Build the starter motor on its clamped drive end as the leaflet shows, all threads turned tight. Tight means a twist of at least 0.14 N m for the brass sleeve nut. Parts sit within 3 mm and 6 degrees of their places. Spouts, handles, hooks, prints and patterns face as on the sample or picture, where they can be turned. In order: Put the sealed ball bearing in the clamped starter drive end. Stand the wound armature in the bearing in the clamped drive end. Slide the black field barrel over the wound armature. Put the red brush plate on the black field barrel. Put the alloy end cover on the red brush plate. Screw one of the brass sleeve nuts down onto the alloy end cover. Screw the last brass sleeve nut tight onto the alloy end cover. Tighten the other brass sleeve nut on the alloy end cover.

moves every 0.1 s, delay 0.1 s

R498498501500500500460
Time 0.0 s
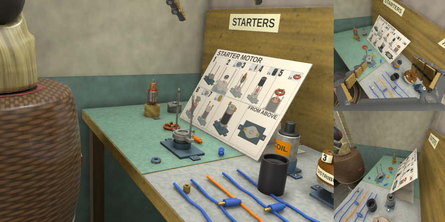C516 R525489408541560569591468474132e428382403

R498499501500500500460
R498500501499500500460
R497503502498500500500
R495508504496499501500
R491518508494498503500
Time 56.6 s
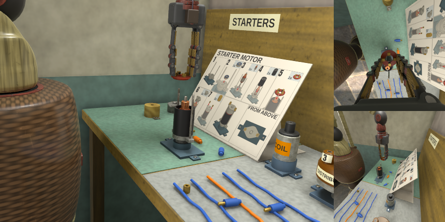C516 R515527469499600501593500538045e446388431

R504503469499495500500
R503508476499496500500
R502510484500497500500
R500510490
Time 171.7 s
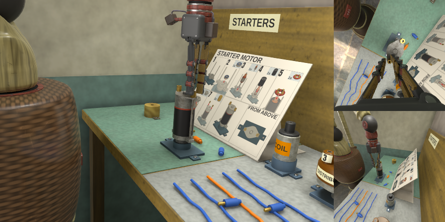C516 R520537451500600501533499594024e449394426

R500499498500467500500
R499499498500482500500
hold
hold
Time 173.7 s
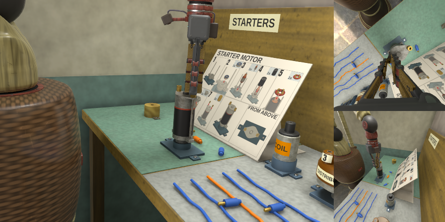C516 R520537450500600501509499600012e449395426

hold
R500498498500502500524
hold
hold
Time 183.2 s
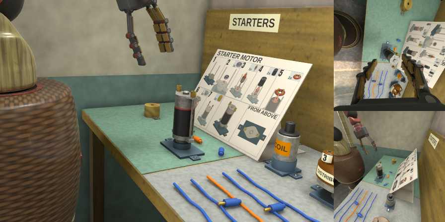C516 R493517457533593518566464566080e399387406

done
